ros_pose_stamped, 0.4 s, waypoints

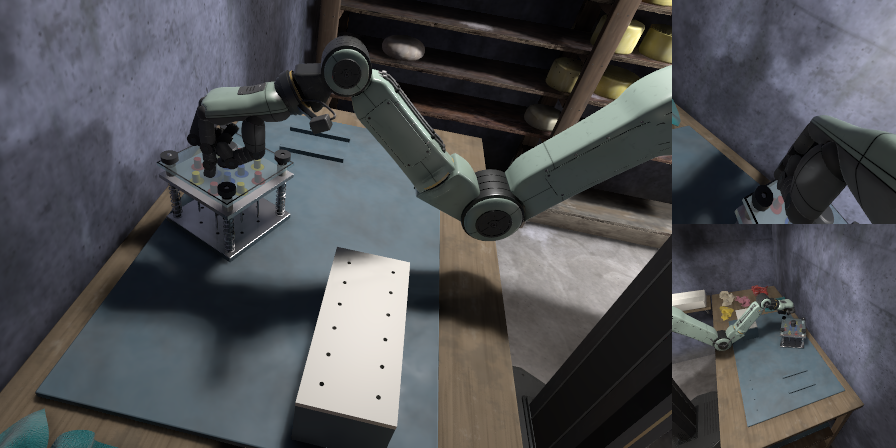R 795 108 1071, 31 15 -94, 93 14 33, 0, tips 27 52 97, 23 56 148, 8 52 90, -14 48 80. Base. Camera 547 664 1493, 5 -75 -66, -98 -17 12
pose: {position: {x: 0.7946, y: 0.1075, z: 1.0713}, orientation: {x: 0.637, y: 0.751, z: 0.161, w: 0.071}}
gripper: {position: 0.0000}
thumb: {thumb_x: 0.0272, thumb_y: 0.0521, thumb_z: 0.0967}
index: {index_x: 0.0235, index_y: 0.0562, index_z: 0.1484}
middle: {middle_x: 0.0076, middle_y: 0.0524, middle_z: 0.0897}
ring: {ring_x: -0.0135, ring_y: 0.0485, ring_z: 0.0801}
base: {forward: 0.0000, left: 0.0000, turn_left: 0.000}

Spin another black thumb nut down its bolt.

pose: {position: {x: 0.7755, y: 0.0943, z: 1.0470}, orientation: {x: 0.637, y: 0.751, z: 0.160, w: 0.070}}
thumb: {thumb_x: 0.0273, thumb_y: 0.0528, thumb_z: 0.0963}
index: {index_x: 0.0232, index_y: 0.0575, index_z: 0.1489}
middle: {middle_x: 0.0078, middle_y: 0.0524, middle_z: 0.0901}
ring: {ring_x: -0.0136, ring_y: 0.0485, ring_z: 0.0800}
